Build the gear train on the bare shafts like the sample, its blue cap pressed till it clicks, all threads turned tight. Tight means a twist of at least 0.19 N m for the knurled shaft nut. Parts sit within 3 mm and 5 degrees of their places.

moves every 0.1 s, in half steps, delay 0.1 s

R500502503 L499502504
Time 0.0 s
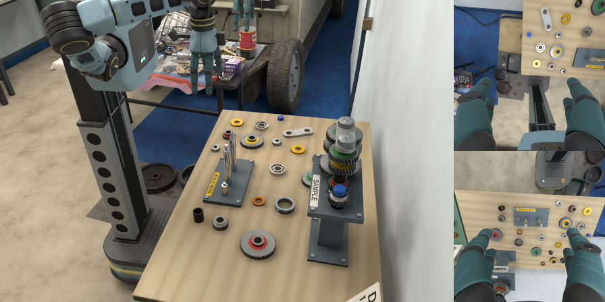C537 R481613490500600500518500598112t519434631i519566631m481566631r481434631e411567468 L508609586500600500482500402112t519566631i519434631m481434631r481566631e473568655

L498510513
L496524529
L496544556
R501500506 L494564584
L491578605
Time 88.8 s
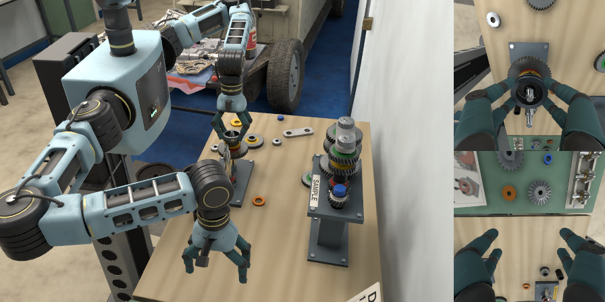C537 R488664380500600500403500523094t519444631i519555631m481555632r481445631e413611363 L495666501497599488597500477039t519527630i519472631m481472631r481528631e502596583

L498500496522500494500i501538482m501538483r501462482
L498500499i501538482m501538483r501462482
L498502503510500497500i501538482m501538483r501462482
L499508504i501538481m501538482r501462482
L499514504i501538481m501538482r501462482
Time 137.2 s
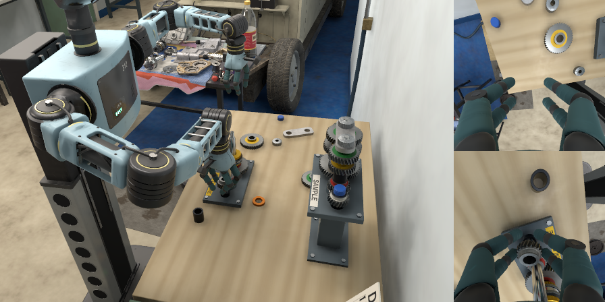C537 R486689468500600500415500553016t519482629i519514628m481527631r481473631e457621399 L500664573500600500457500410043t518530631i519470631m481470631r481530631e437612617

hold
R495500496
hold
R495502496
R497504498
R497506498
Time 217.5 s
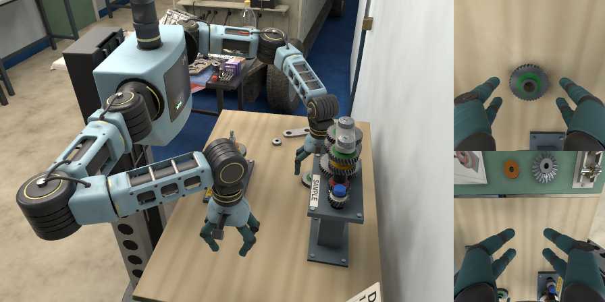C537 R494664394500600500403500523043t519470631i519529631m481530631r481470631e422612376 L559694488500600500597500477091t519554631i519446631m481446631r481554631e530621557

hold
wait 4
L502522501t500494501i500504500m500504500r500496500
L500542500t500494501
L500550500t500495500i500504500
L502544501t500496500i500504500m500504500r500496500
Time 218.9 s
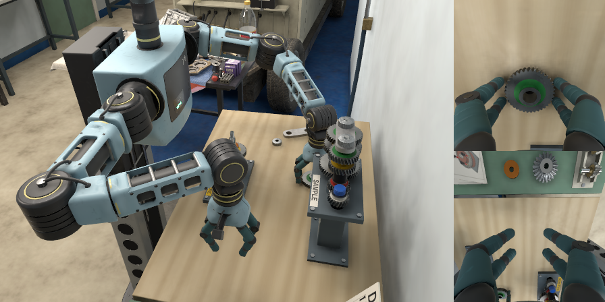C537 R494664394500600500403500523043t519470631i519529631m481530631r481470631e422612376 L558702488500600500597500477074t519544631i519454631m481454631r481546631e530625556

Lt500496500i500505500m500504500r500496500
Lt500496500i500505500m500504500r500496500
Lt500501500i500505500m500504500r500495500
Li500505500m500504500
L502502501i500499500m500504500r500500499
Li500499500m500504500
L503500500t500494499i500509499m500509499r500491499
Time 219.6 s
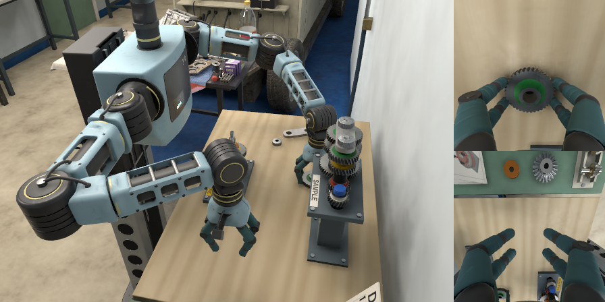C537 R494664394500600500403500523043t519470631i519529631m481530631r481470631e422612376 L558702488500600500597500477068t519543631i519459631m481460631r481542631e530625556

L502486501t500481497i500530494m500528494r500470495
L499466502t500469493i500546485m500545485r500454486
L484436506t500467492i500549481m500549481r500450482
L464410509
L438396514m500548480
L417394519
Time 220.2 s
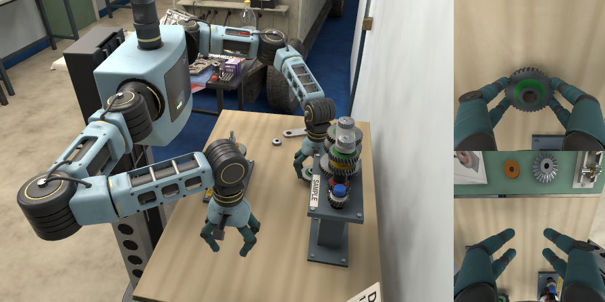C537 R495664394500600500403500523043t519470631i519529631m481530631r481470631e422613376 L557696488500600500597500477061t519539630i519462631m481462631r481539631e530621559

L399402524
L388410525
L382418526
L380422527e495452524
L380424527
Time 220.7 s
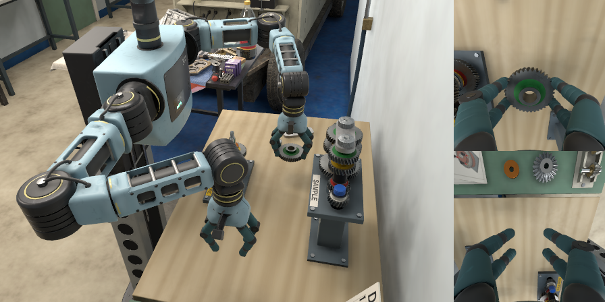C537 R495664394500600500403500523043t519470631i519529631m481530631r481470631e422613376 L537675492501600500597499477061t519539630i519462631m481463631r481539631e530611569

L380424527
L381424528
L381426528
L383436529
L390452527
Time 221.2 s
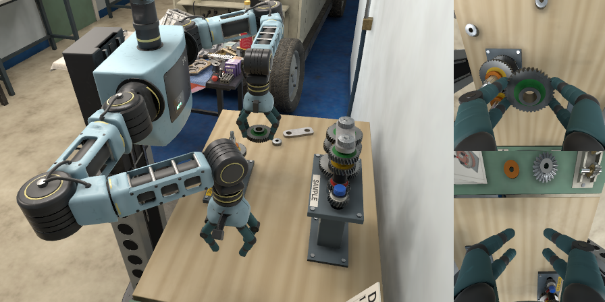C537 R495664394500600500403500523043t519470631i519529631m481530631r481470631e422613376 L515661496501600500597499477061t519539630i519462631m481462631r481539631e529603573

L413480521
L439504516
L466516510
hold
L495508504
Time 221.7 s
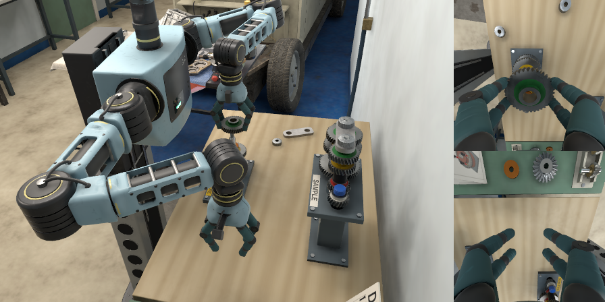C537 R494664394500600500403500523043t519470631i519529631m481530631r481470631e422613376 L496656500501600500597499477061t519539630i519462631m481462631r481539631e529600571

hold
hold
hold
hold
L503508502
L503518502
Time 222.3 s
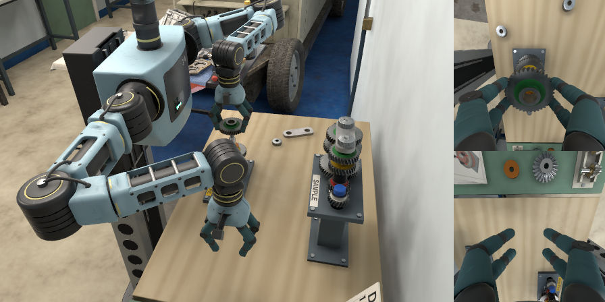C537 R495664394500600500403500523043t519470631i519529631m481530631r481470631e422613376 L495657500500600500597500477061t519539630i519462631m481462631r481539631e529600571

L502528504
L502534504
L502538504
L503542502
L503548502
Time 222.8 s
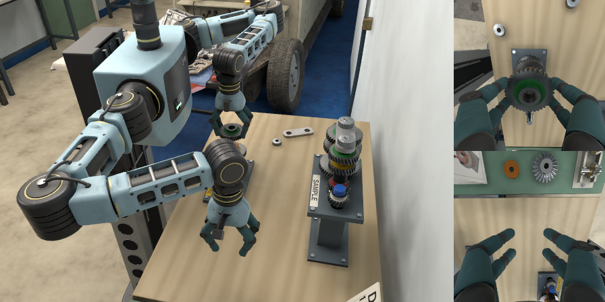C537 R495664394500600500403500523043t519470631i519529631m481530631r481470631e422613376 L495663500500600500597500477061t519539630i519462631m481462631r481539631e529603571

L503552502
L502548504i501549480m501548480r501452481
L502540504
L502526504
hold
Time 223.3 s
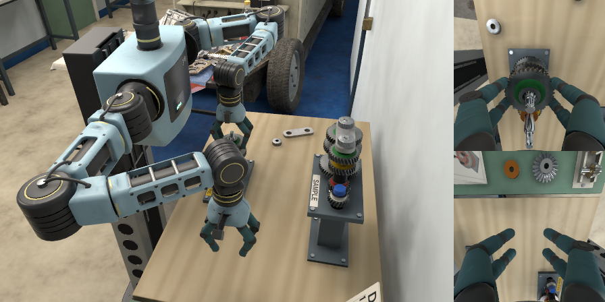C537 R495664394500600500403500523043t519470631i519529631m481530631r481470631e422613376 L495672500500600500597500477061t519539630i519462631m481463631r481539631e530607570

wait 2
Li501548481m501548481r501452481
Li501549481m501548481r501452481
Lt499484498i501527495m501526495r501473495
Lt500501500i500501500m500500499r500501500
L503500502t500502500i500498500m500498500r500502500
L503496502t500504500i500496500m500496500r500504500
L503482502t500506500i500493500m500492500r500506500
L503462502t500506500i500493500m500492500r500507500
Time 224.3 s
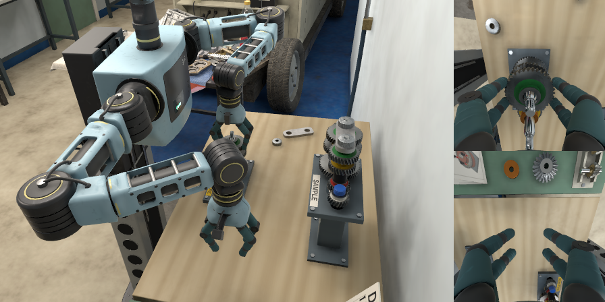C537 R494664394500600500403500523043t519470631i519529631m481530631r481470631e422613376 L495673500500600500597500477067t519542631i519459631m481460631r481542631e530608570

L511436508t499503500i500495500m500495500r500504500
L527416517i500498500r500501500
L551418532
L579438547
L602470561
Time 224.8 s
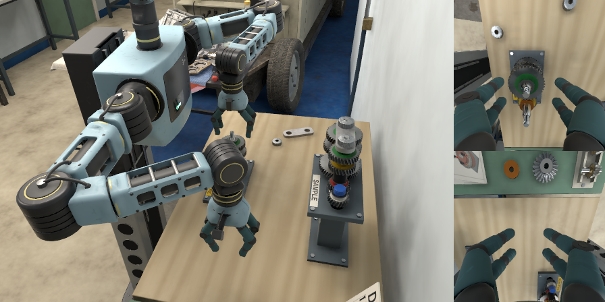C537 R494664394500600500403500523043t519470631i519529631m481530631r481470631e422613376 L498660502500600500597500477077t518547631i519453631m481453631r481547631e528603575

L616504569e469504581
L621528572e468516575
L622542573
L622548573
L624550574
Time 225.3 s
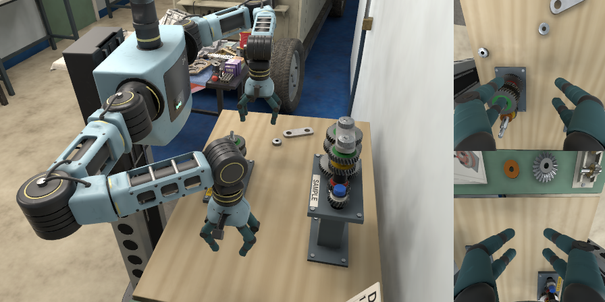C537 R495664394500600500403500523043t519470631i519529631m481530631r481470631e422613376 L517659513499600500597501477077t518547631i519453631m481453631r481547631e522605592

L624550574
L624552574
L624552574
L624552574
L624552574
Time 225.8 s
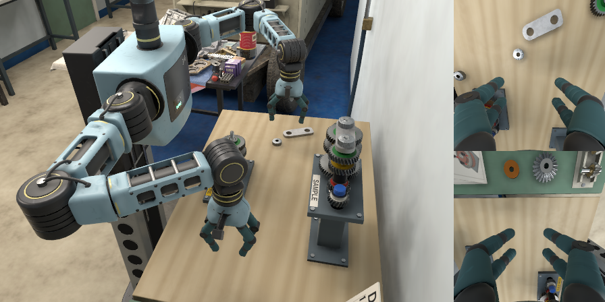C537 R494664394500600500403500523043t519470631i519529631m481530631r481470631e422613376 L543669528499600500597501477077t518547631i519453631m481453631r481547631e516610601

L624552574
L624552574e513508485
L624552574
L625552573
L625552573
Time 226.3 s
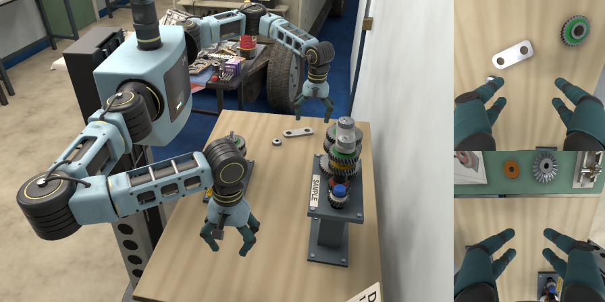C537 R494664394500600500403500523043t519470631i519529631m481530631r481470631e422613376 L566678542499600500597501477077t518547631i519453631m481453631r481547631e517613599

L622554573
L621556572
L605558563
L579560547
L552552530
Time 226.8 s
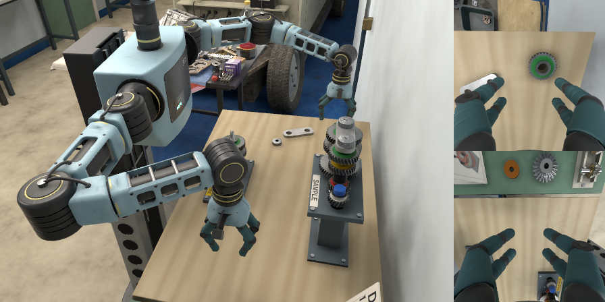C537 R495664394500600500403500523043t519470631i519529631m481530631r481470631e422613376 L589688555498600499597501477077t518547631i519453631m481453631r481547631e524618589

L530536517
hold
hold
hold
hold
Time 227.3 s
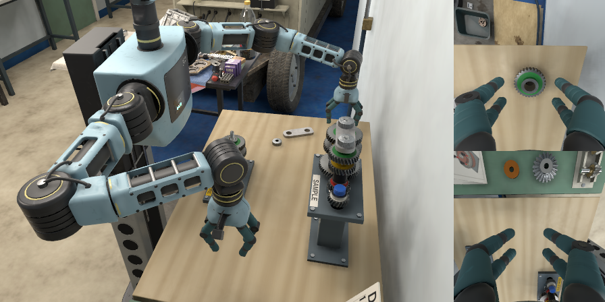C537 R494664394500600500403500523043t519470631i519529631m481530631r481470631e422613376 L595694559499600500597500477077t518547631i519453631m481453631r481547631e526622583

hold
hold
L506506502
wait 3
L506522502t500494500i500505500m500505500r500494500
L506540502
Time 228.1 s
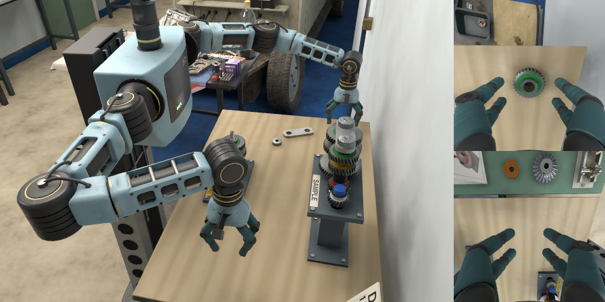C537 R495664394500600500403500523043t519470631i519529631m481530631r481470631e422613376 L596694559500600500597500477077t518547631i519453631m481453631r481547631e526622582

L506548502t500494500i500505500m500505500
L504544501t500494500i500505500m500505500r500495500
L504530501t500494500i500505500m500505500r500495500
Lt500494500i500505500m500505500r500495500
Lt500495500i500505500m500505500r500495500
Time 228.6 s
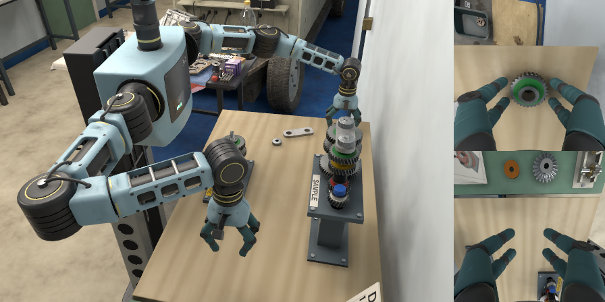C537 R495664394500600500403500523043t519470631i519529631m481530631r481470631e422613376 L596701559500600500597500477064t518539631i519459631m481459631r481540631e526626579

Lt500495500i500505500m500505500r500495500
Lt500495500i500505500m500505500r500495500
Lt500495500i500505500m500505500r500495500
Lt500495500i500505500m500505500r500495500
Lt500501500i500501500m500501500r500495500
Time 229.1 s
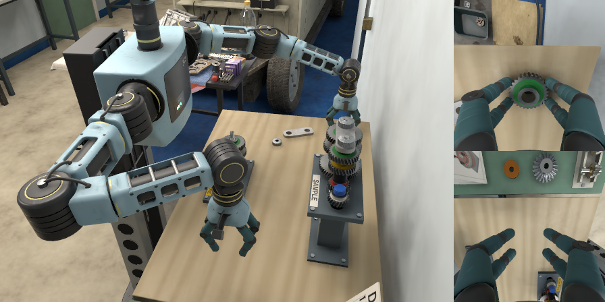C537 R495664394500600500403500523043t519470631i519529631m481530631r481470631e422613376 L596702559500600500597500477049t518531631i519466631m481466631r481533631e526626579

Lr500495500
Lt500494499i500510498m500510498r500491498
Lt500480495i500529492m500529492r500473492
Lt500470489i500544481m500544481r500458480
Lt500469487i500547477m500547477r500454476
L503500502r500455476
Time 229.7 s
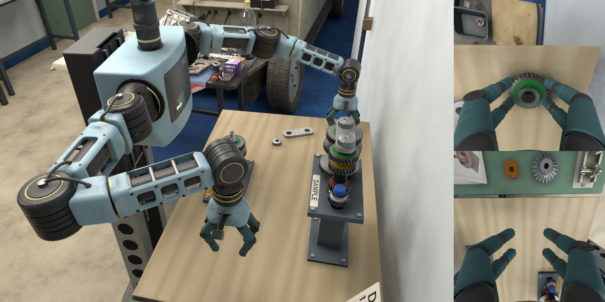C537 R495664394500600500403500523043t519470631i519529631m481530631r481470631e422613376 L596702559500600500597500477043t519528630i519469631m481469631r481528631e526626579

L503486500t499471488
L496466495
L472446477
L442432458
L412432437
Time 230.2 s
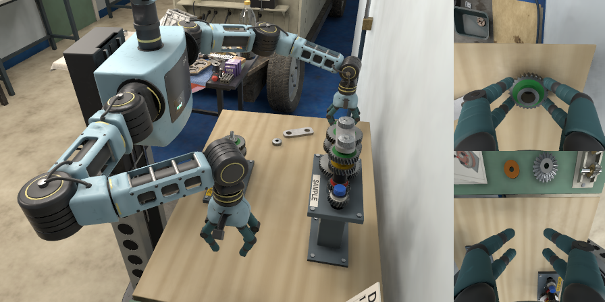C537 R495664394500600500403500523043t519470631i519529631m481530631r481470631e422613376 L595699559500600500597500477042t519527630i519469631m481469631r481528631e526623582

L395436424
L386444418
L384448414
L384450414
L383448413e493470513
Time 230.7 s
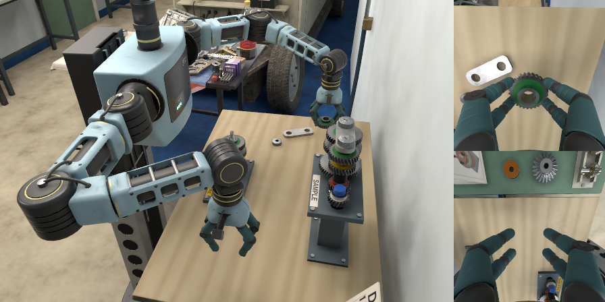C537 R494664394500600500403500523043t519470631i519529631m481530631r481470631e422613376 L575685544501600501597499477042t519527630i519469631m481469631r481528631e520616595

L382448415
L382450415
L382450415
L382450415
L382450415
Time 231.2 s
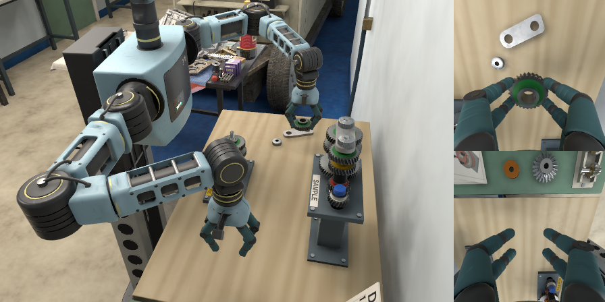C537 R494664394500600500403500523043t519470631i519529631m481530631r481470631e422613376 L552675527501600500597499477042t519527630i519469631m481469631r481528631e519612596

L382450415
L382450415
L382450415
L383450416e536464402
L383450416
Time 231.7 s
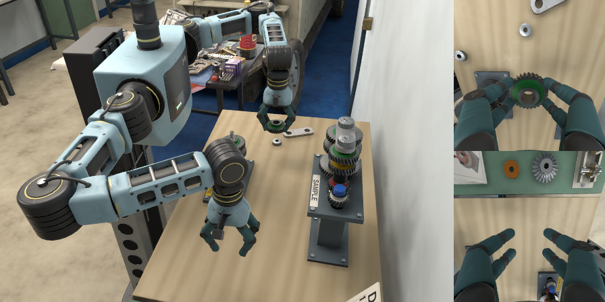C537 R495664394500600500403500523043t519470631i519529631m481530631r481470631e422613376 L528665510501600500597499477042t519527630i519469631m481469631r481528631e525608587

L384448414
L382452415
L382458415
L388472419
L411496436
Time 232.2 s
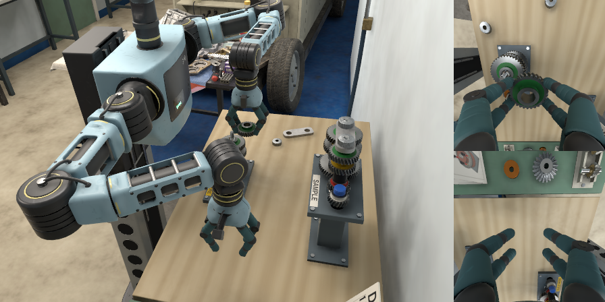C537 R495664394500600500403500523043t519470631i519529631m481530631r481470631e422612376 L505655493501600501597499477042t519527630i519469631m481469631r481528631e530601567

L437516454
L466522475
L484516488
L495508496
L500504500
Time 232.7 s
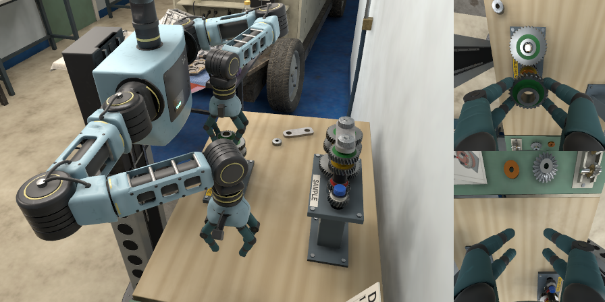C537 R495664394500600500403500523043t519470631i519529631m481530631r481470631e422612376 L492656483500600501597500477042t519527630i519469631m481469631r481528631e530600552

hold
hold
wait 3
L500498503
Lt499471489i501546476m501546476r501456476
hold
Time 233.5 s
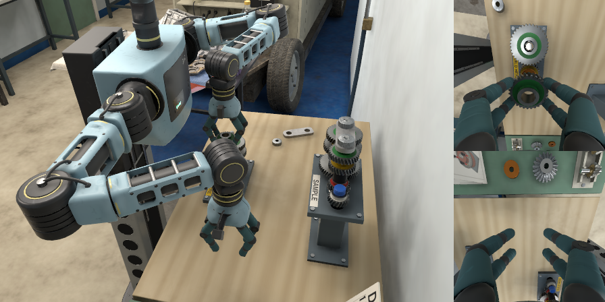C537 R495664394500600500403500523043t519470631i519529631m481530631r481470631e422612376 L491657483500600500597500477042t519527630i519469631m481469631r481528631e530600552

hold
hold
L505510504
L506520502
L505530504
L505534504
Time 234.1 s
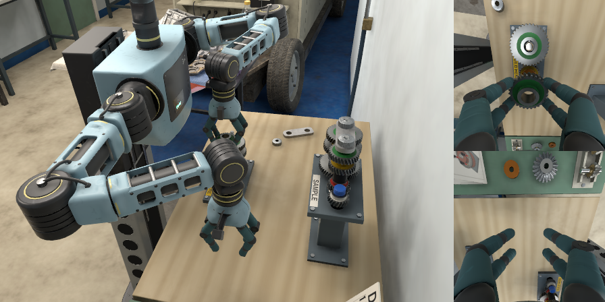C537 R494664394500600500403500523043t519470631i519529631m481530631r481470631e422612376 L492658483500600500597500477042t519527630i519469631m481469631r481528631e530600552

L503538502i501546476m501546476r501456476
L503542502i501546476m501546476r501456476
L503548502i501546476m501546476r501456476
L503554502i501546476m501546476r501456476
L503550502i501546476m501546476r501456476
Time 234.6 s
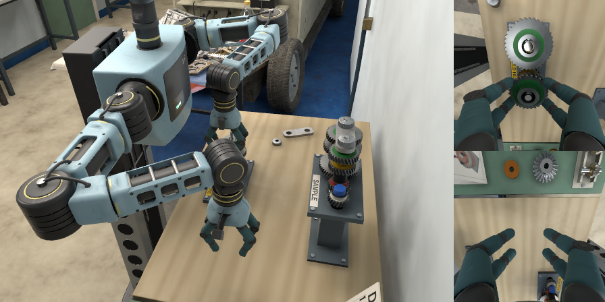C537 R494664394500600500403500523043t519470631i519529631m481530631r481470631e422612376 L492667483500600500597500477042t519527630i519469631m481469631r481528631e530604551

L503540502i501546476m501546476r501456476
L502526504i501546476m501546476r501456476
Li501546476m501546476r501456476
Li501546476m501546476r501456476
Li501546477m501546477r501456477
Li501546477m501546477r501456477
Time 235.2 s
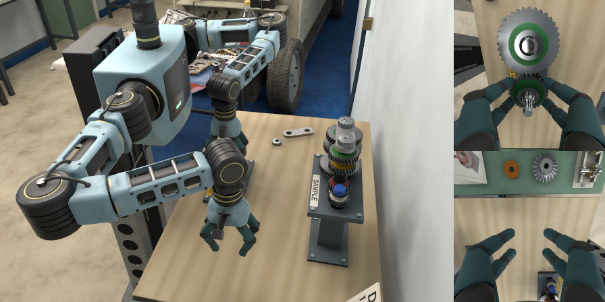C537 R494664394500600500403500523043t519470631i519529631m481530631r481470631e422612376 L492673483500600500597500477042t519527630i519469631m481469631r481528631e530607551

Li502546476m502546476r502456476
L503504502t499485496i501526492m501526492r501475492
L503502502t500501500i500501500m500501500r500501500
L503500502t500502500i500498500m500498500r500502500
L503496502t500504500i500496500m500496500r500504500
L503482502t500510500i500490500m500490500r500510500
L504460505t500511501i500490500m500490500r500512500
L510446520500504500500i500493500m500493500r500509500
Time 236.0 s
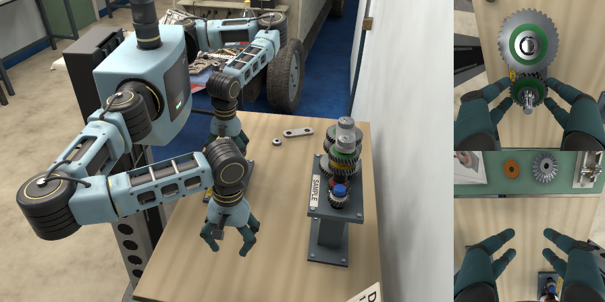C537 R495664394500600500403500523043t519470631i519529631m481530631r481470631e422612376 L492671483500600500597500477056t519535630i519463631m481463631r481535631e530607551

L520440544500510500500t499503501i500498500m500498500r500504500
L535456575500520500500i500501500m500501500
L548480604500530500500
L557506623500538500500
L560524632502544501500
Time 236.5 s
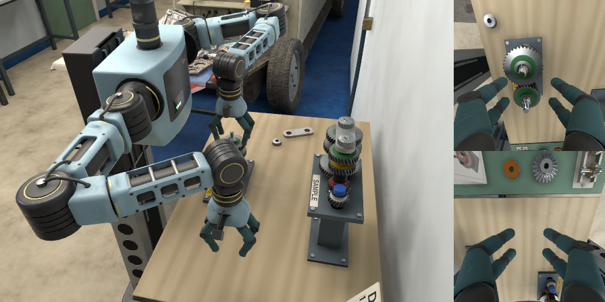C537 R494664394500600501403500523043t519470631i519529631m481530631r481470631e422612376 L497662495500600499594499466066t518541631i519459631m481459631r481541631e530603563

L562536633502548501500
L569540631503550500500
L575544625503554500500
L583544621503556500500
L593544614501556498500
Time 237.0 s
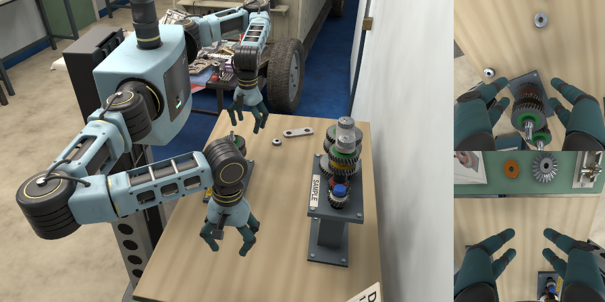C537 R494664394500600501403500523043t519470631i519529631m481530631r481470631e422612376 L510669520500600499578500437065t518541631i519459631m481459631r481541631e521608595

L602544608501556498500
L611544599501556498500
L617546591503556500500e463506535
L621546585501554498500e480502518
L625548580501550498500
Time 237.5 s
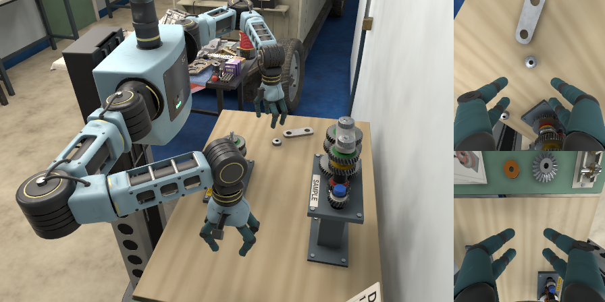C537 R494664394500600500403500523043t519470631i519529631m481530631r481470631e422612376 L530676539499600499549500413065t518541631i519459631m481459631r481541631e506612611

L623556576501546498500
L616568571501540498500
L597574560501534498500
L569576545501524498500
L542562528
